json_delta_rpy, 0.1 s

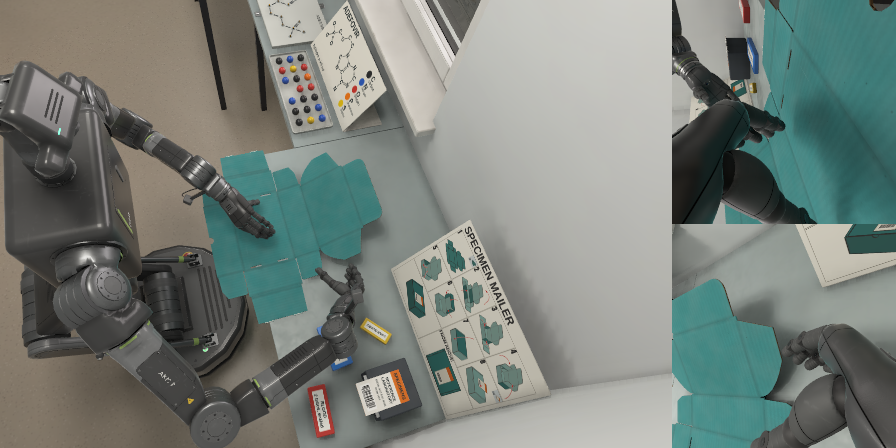R 518 -208 106, -19 92 -36, 88 0 -48, 90, tips 15 -6 125, 21 99 126, 4 99 125, -13 99 122, -28 99 105. L 368 21 38, 73 0 -68, -2 100 -2, 96, tips 15 10 124, 21 -102 126, 4 -104 126, -13 -104 122, -28 -101 104. Base. Camera 300 -533 1200, 21 37 -90, 95 -30 10

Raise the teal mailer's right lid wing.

{"right": {"position": {"x": 6.2, "y": 0.8, "z": -0.9}, "rotation": {"roll": 2.7, "pitch": 2.9, "yaw": -0.6}, "grip": 0.96, "thumb": {"thumb_x": 0.0, "thumb_y": -1.1, "thumb_z": 0.0}, "index": {"index_x": 0.1, "index_y": 1.5, "index_z": 0.0}, "middle": {"middle_x": 0.0, "middle_y": 1.1, "middle_z": 0.0}, "ring": {"ring_x": 0.0, "ring_y": 1.6, "ring_z": 0.0}, "little": {"little_x": -0.1, "little_y": 1.3, "little_z": -0.6}}, "left": {"position": {"x": 1.6, "y": -0.9, "z": -3.7}, "rotation": {"roll": 0.0, "pitch": -0.2, "yaw": -0.2}}}
